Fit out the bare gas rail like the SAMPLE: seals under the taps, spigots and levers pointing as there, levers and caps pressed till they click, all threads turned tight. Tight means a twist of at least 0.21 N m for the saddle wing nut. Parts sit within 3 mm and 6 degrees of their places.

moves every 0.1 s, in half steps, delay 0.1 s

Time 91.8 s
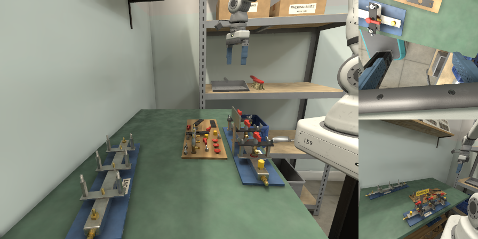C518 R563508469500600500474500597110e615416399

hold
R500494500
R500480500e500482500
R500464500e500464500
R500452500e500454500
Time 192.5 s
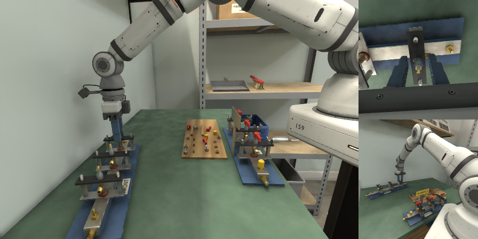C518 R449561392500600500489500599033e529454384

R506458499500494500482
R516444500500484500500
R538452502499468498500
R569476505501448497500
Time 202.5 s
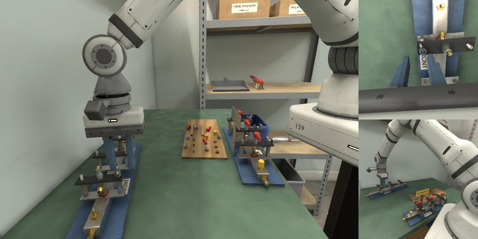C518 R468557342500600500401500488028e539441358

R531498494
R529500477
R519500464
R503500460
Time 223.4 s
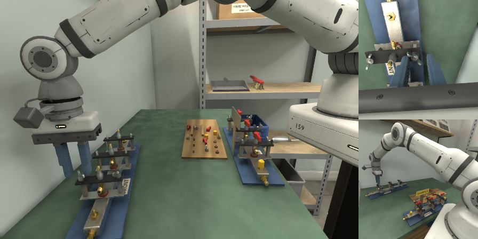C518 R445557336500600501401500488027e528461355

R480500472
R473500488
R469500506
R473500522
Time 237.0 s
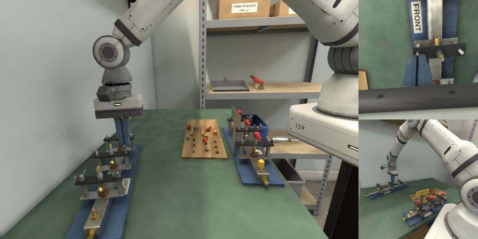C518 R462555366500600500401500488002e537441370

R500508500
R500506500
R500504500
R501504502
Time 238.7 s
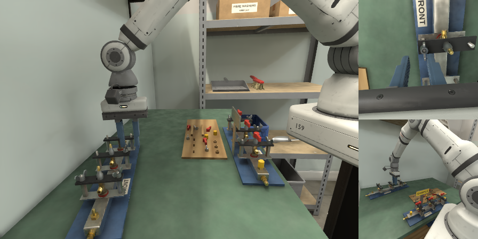C518 R465557370500600500401500489028e538440372

R532500491
R529500477
R517498465
R504500461
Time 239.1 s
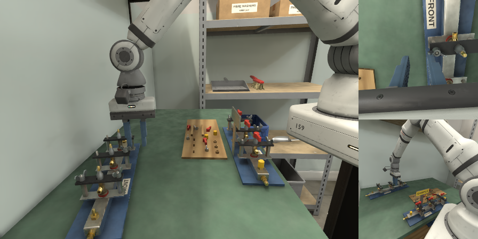C518 R470557368499600500401500489028e540437372

R491500464
R478500478
R470500492
R469500506
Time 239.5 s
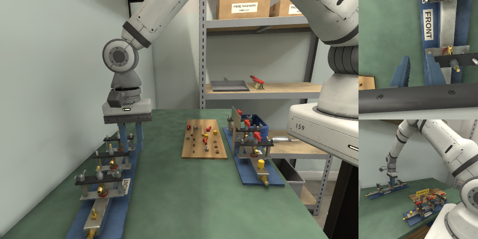C518 R468557362500600500401500489026e540438368

R473500522
R483500535
R497500543
R512500537
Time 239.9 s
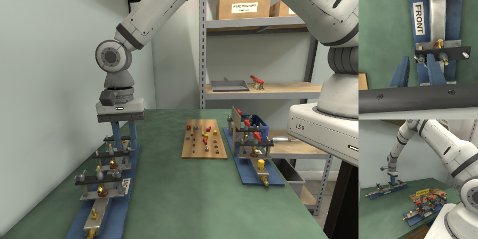C518 R463557366500600500401500488027e537441370

R523498524
R529498507
R533500493
R529500477
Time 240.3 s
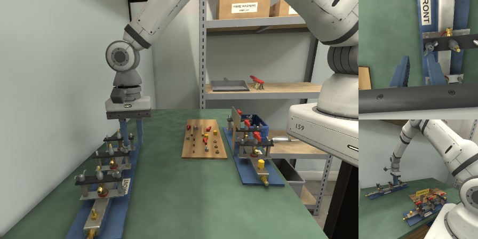C518 R467557370500600500401500489028e539438373

R517500465
R502500462
R488500463
R479500475
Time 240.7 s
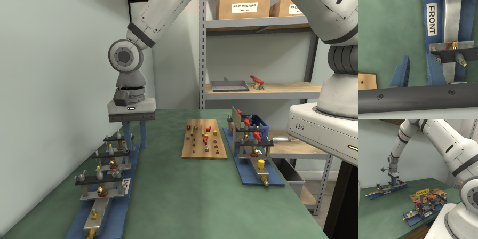C518 R470557364500600500401500489027e540437370

R472500491
R469500506
R471500523
R483500535
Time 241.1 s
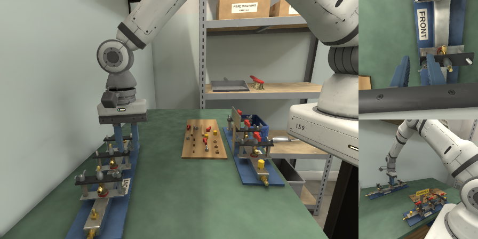C518 R465557363500600500401500489027e538440369

R498500542
R512500537
R523500524
R527498508
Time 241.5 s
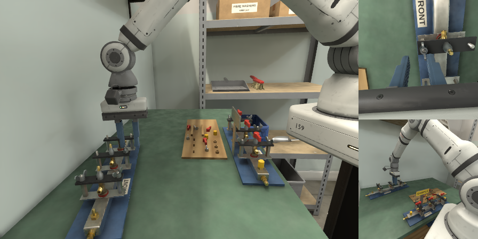C518 R465557370500600500401500488028e537440373

R533500493
R529500477
R517498465
R501500461
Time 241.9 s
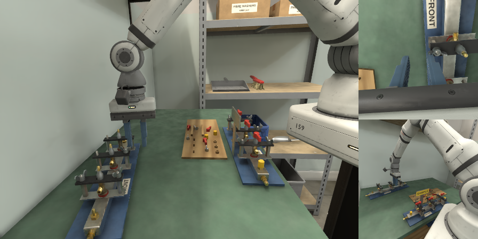C518 R470557368500600500401500489028e540437372

R490500462
R479500475
R472500491
R469500506
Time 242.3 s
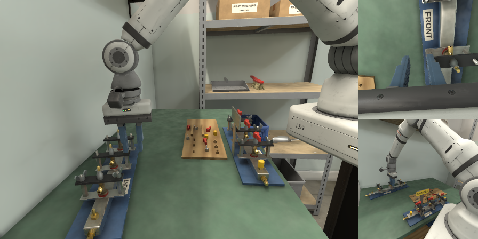C518 R468557362500600501401500489026e539438368

R473500522
R483500535
R498500542
R512500537
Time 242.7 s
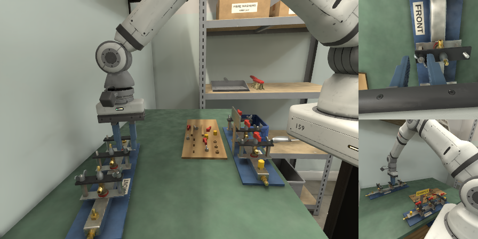C518 R463557367500600500401500488027e537441370

R523498524
R527498508
R533500493
R529500477
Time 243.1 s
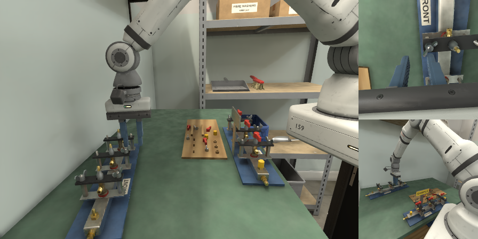C518 R467557370499600500401499489028e539439373

R517498465
R504500461
R490500462
R479500475
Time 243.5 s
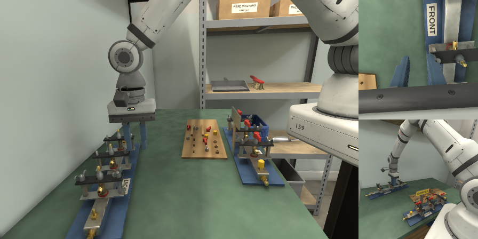C518 R470557364500600500401500489027e540437370

R470500492
R470500508
R473500522
R482500526
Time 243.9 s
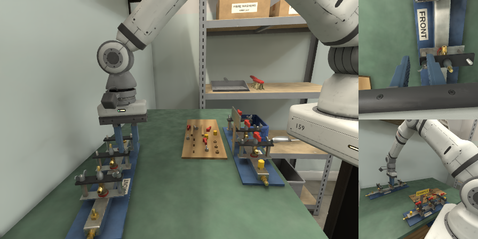C518 R465558363500600500401500489027e538440369

R492500518
hold
hold
hold
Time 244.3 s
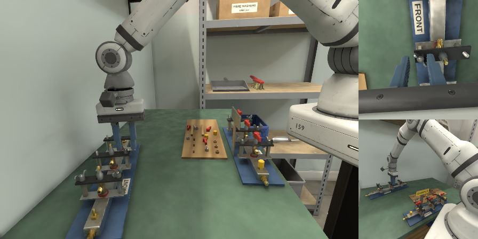C518 R463558366500600500401500488027e537442370

R496504500500500500497
R493508499
R495508498
R497506499
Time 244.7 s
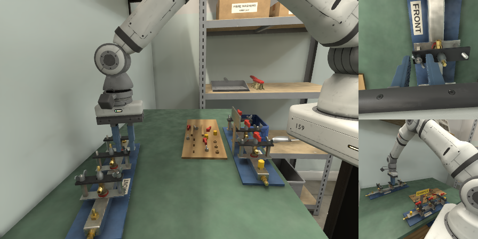C518 R462559366500600500401500488024e536443370

hold
hold
R501500502500500500476
hold
hold
